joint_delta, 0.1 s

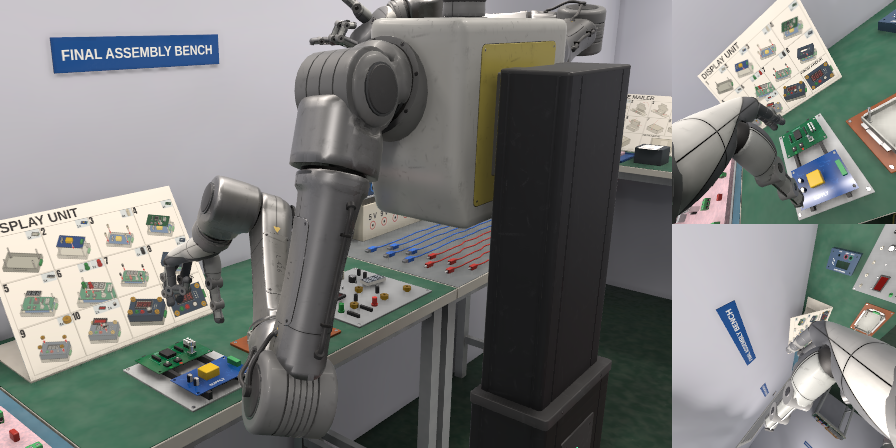R joints 24 99 -18 118 -26 28 -72, 547 -247 1428, 40 85 33, 37 18 -91, 72, tips 9 -10 133, 16 109 135, 6 47 80, -10 43 72. L joints -7 23 -29 141 -6 -93 36, 416 231 945, 0 0 -100, -100 -6 0, 104, tips 9 10 133, 26 -112 135, 6 -113 135, -10 -43 71. Torso joints 846. Base. Camera -497 898 1418, 64 -72 -28, -75 -66 0

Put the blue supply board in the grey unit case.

R525445428530630389721501t500500500i501503499m500500500r500500500 L500500500500500500500500t500500500m500500500r500500500 B500500500
